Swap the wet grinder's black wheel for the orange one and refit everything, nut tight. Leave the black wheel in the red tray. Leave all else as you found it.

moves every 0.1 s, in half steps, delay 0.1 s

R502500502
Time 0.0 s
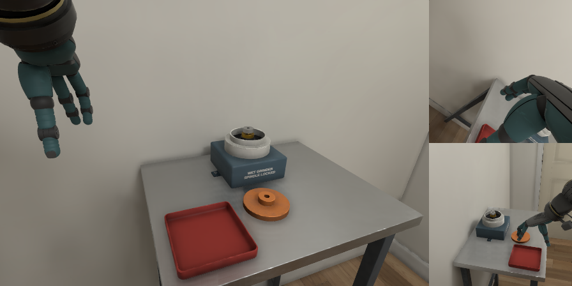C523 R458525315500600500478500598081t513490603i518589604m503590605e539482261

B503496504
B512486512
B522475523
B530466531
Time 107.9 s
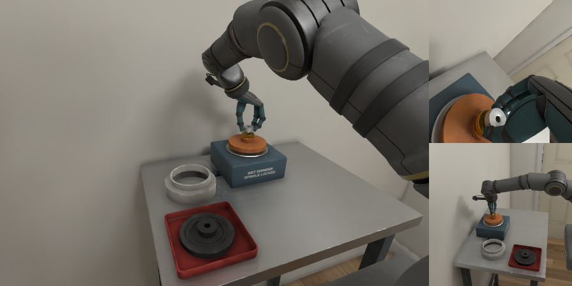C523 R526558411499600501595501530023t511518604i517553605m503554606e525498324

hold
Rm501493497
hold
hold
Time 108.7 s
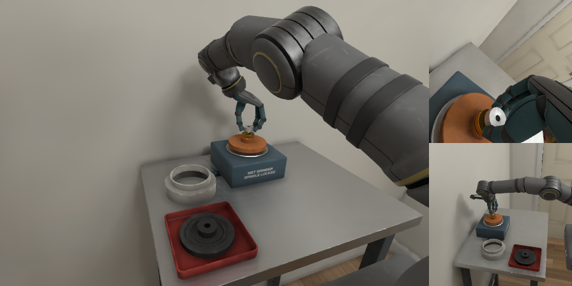C523 R526558411500600500598500520025t511518604i518555606m503555606e525504329

R496500500500378500500t500498500i500502500m500502500e533390426
R496500496500364500500t500497500i500503500m500502500
R496500494500360500500t500495500i500508500m500507500
R496502494500358500500t501497500m500506499
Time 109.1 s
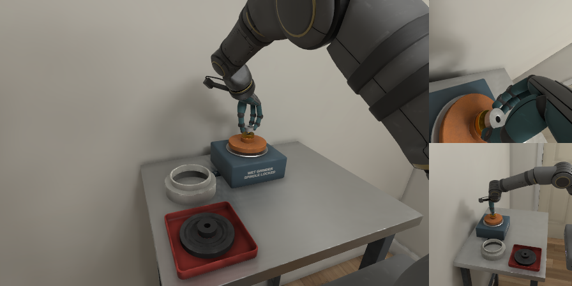C523 R525558411499600500573501568029t512515604i518556606m503557606e529489319

R496502494500362500500t501500500
R498500496502368500500t501502500
R500496500502374502500
R502494502502378502500t500502500
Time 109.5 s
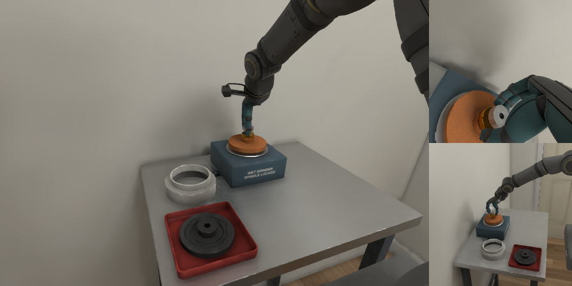C523 R524559410500600498496502600037t512514604i518563606m503563605e544479316

R504492502502376504500
R504490502502368504500
R504488504502362506500
R504488504500360508500
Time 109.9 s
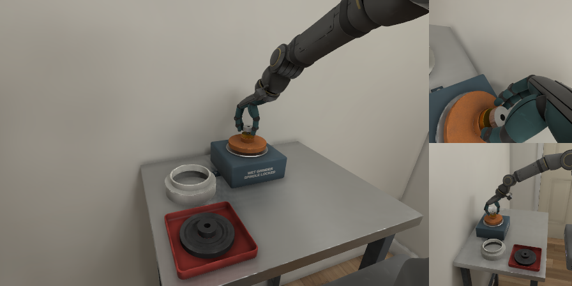C523 R524560409503600498440503580035t512515604i518563606m503563605e565482322

R506490504500360506500
R510496502504360506500
R510500498514362504500
R512504496530366508500
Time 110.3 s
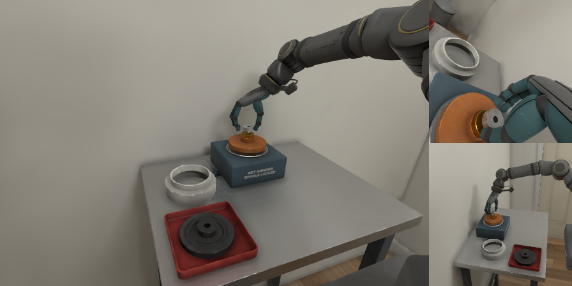C523 R525558410501600502400501505036t513515604i518563606m503563605e573498335

R512504494534388512500
R508504494526426512500
hold
R502500498
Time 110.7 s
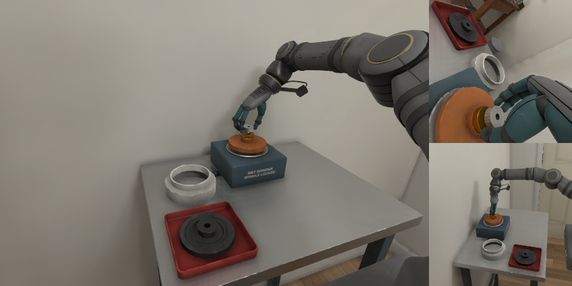C523 R526558410490598516414500450035t512515604i518563606m503563605e569510342

hold
hold
R500500500500502500500t500502500i500497499m500498500
R500500500498504498500t500507500i500491499m500492500
R500500502496510498500i500493500m500494500
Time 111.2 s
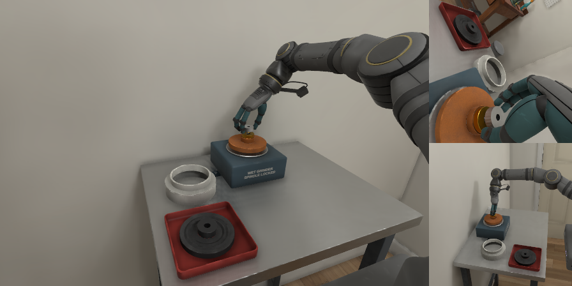C523 R526558409489598517415500447033t512516604i518562605m503562605e569510342

R500498502492520496500i500497500m500499500
R496498504478556492500t501509498i500496499m500500499
R496498504464594488500t502515496i499491497m500498499
R494498504466626494500
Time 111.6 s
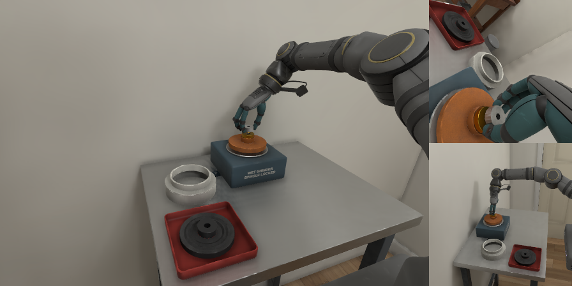C523 R526558410495599511407499463025t512520604i518557605m503558605e569509342

R494498502478642498500t502511497i499492498m500497499
R496498500490652502500
R498500500498656502500t501514497i500492498
R500500500500652500500t502517496i500492498
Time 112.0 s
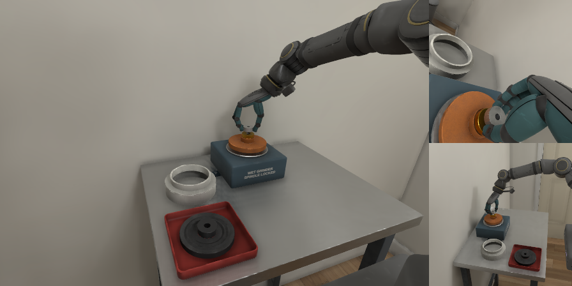C523 R525559410501600499408501538024t512520604i518555605m503556604e574495333

R500500500502644500500m501498500
R500500502502636500500t504516496i499492498m501497500
R500498502504628502500
R500496502504626502500i499491497m500495498
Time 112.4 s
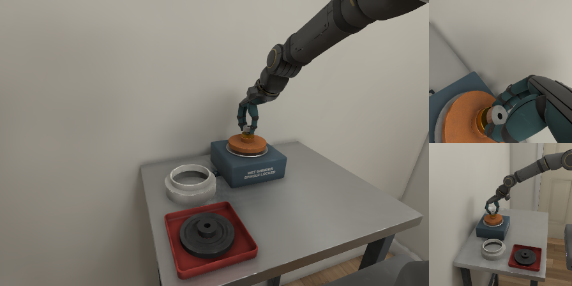C523 R525559410501600498463503593023t511522604i518556605m503558605e560480320

R500496502504634500500
R500496504504644498500
R502494504504654494500e382562511
R502494504504658494500
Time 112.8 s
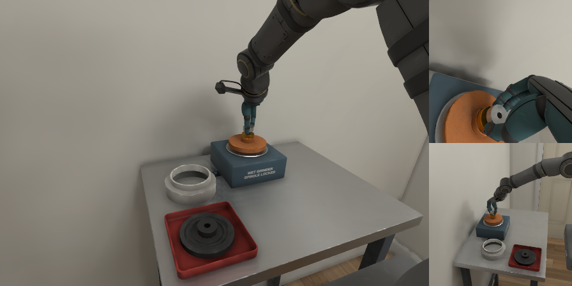C523 R525559410498600498536503593023t512522604i518557605m503558604e539480315

R502494504502654494500
R502494502502648496500
R500496500502616496500
R500498498500570498500t504515496i499491498
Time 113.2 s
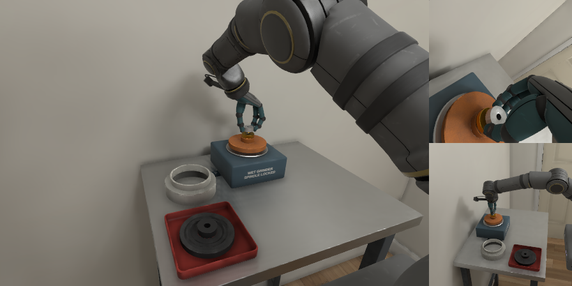C523 R525559411499600500594501535023t511521604i518556605m503557604e526495323

R500498498500532498500
hold
hold
hold
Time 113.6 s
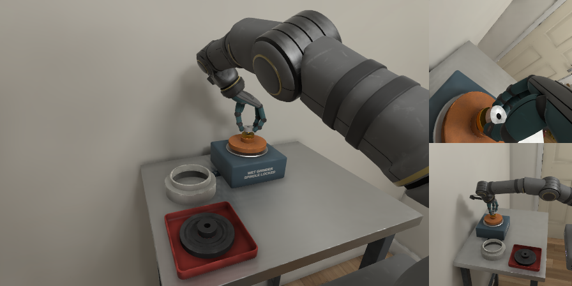C523 R525559411500600501599500514023t512522604i518556605m503558604e526505330

hold
hold
hold
R500496498
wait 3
R500496498500494500500t502510498i499492498m500497500
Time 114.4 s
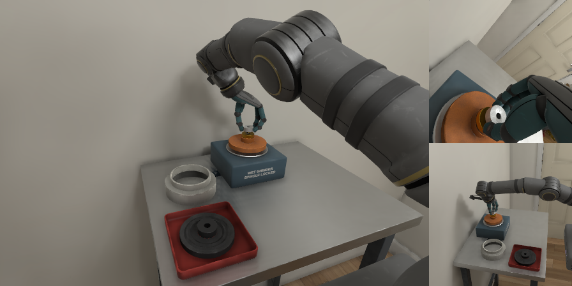C523 R525559410500600501599500514023t513522604i518557605m503558604e525505330

R500496498500480500500t501503500i500498500m500499500
R500496498500444500500t500499500i500501500m500501500
R500496498500406500500t500498500i500501500
R500498498500378500500i500502499m500502499
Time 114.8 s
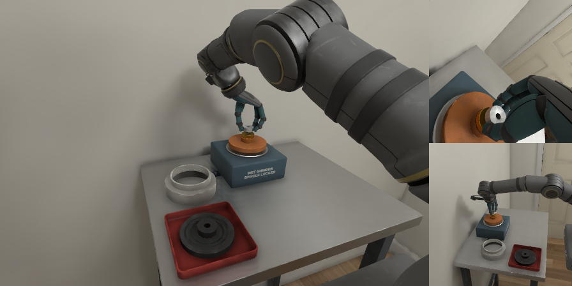C523 R525558411500600501597500525025t513521605i518558606m503559605e525501327

R500500496498364500500t499498500i500502500m500503500
R500502496500360500500t499496500i500504500m500504500
R500502496500358500500i500503500m500501500
R500500496500364502500
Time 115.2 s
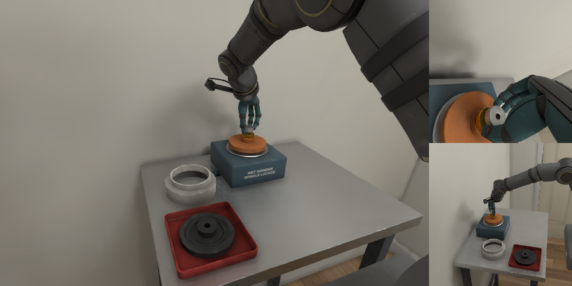C523 R525558410500600499558501581030t513518605i518561605m503562605e531485316

R500498498502370500500m501500500
R502496500502374502500
R502494502502376502500
R502492502502374502500m500500501
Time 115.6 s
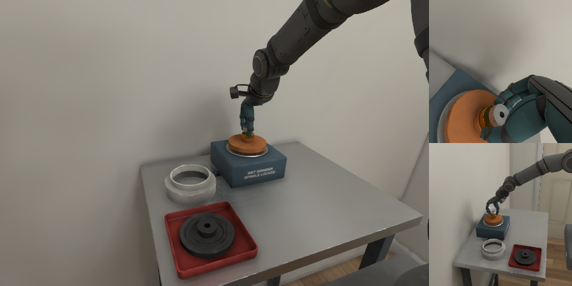C523 R525560409501600498479503598034t513516605i518562605m504563605e549478316

R502490504502368504500
R504488504502364506500
R506488506500360508500
R506490504500360508500
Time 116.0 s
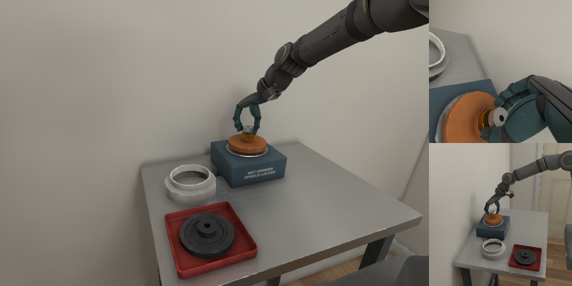C523 R524559409503600499419503559034t513516605i518562605m503563606e569484325

R508496502504358506500
R508500500514362504500
R510504496530366508500m500501500
R510504494536388512500
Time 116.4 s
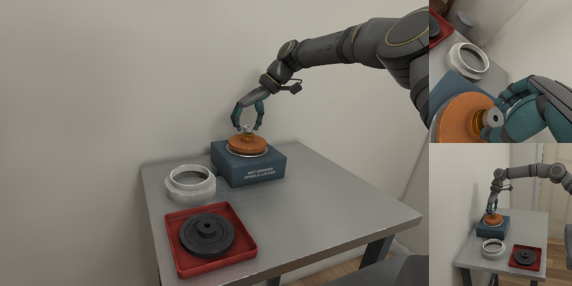C523 R525558410499600505401500485035t513515605i518563605m503563606e572502338

R508502494528428512500
hold
hold
R500500500502496500500
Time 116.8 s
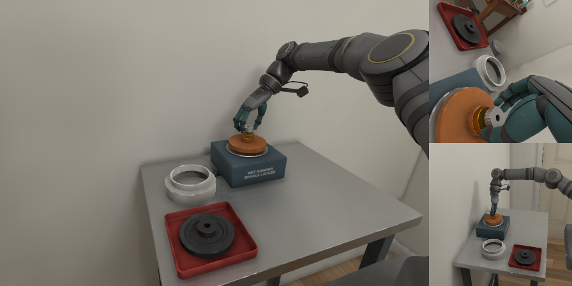C523 R526558409489598517415500448035t513515605i518563605m503564606e569510342

hold
hold
R500500500498502500500t500503500i500498500m500497500
R500498500498504498500t500508500i500493500m500491500
R500498500496510498500t500504500i500496501m500496500
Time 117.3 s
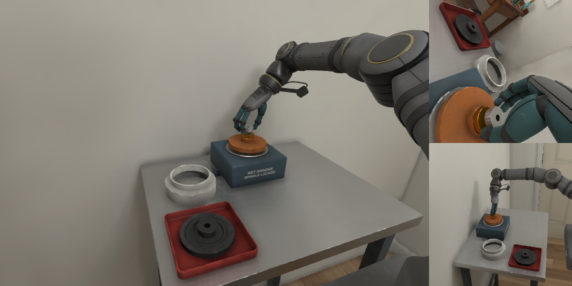C523 R526558409489598517415500447034t513516605i518562605m503563606e569510342

R498498502492520496500t500506499i499497500m500499499
R496498502476556492500t501511497i499496498m500499498
R496498504464594488500t502516495i499492497m500497498
R494498504466626494500t502515496
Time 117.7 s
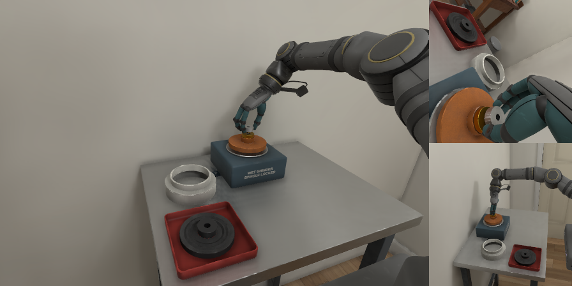C523 R526558409492599515412500453026t512520605i518558606m503559605e569509341

R494496502478642498500t503516496i500491498m500496499
R496498500492652502500
R496500498498656502500m500497500
R498500498500652502500
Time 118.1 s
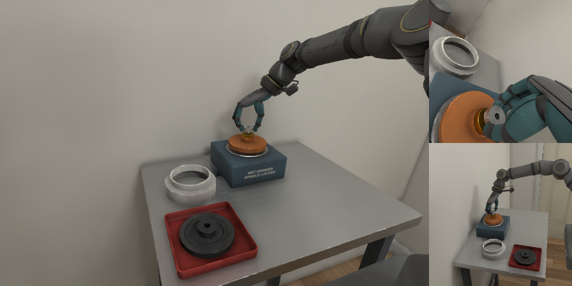C523 R525558410501600500404501528024t512520604i518556605m503556604e574495333

R498502498502646500500
R500500498502636502500
R500498500504630502500
R500498500504628502500
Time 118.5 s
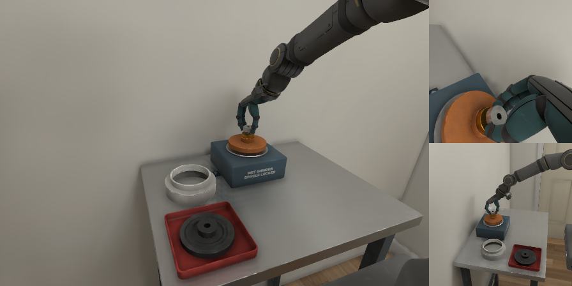C523 R525559410501600498454502589023t510522604i518557605m503558605e560480320

R502496502504634500500m501493498
R502494504504646498500e372538487
R504494504504654496500
R504494504504660494500
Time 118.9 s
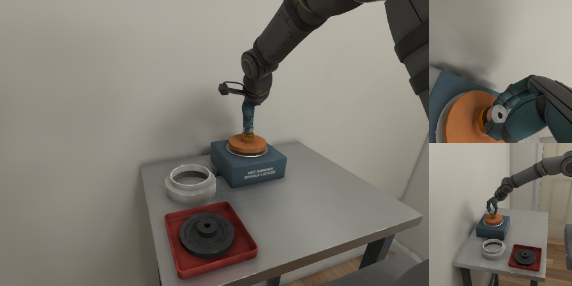C523 R525559410498600498525503597023t513523604i518558605m504559605e539480315

R504494502504656494500
R502494500502648496500
R502496498502614498500
R502496496500570498500
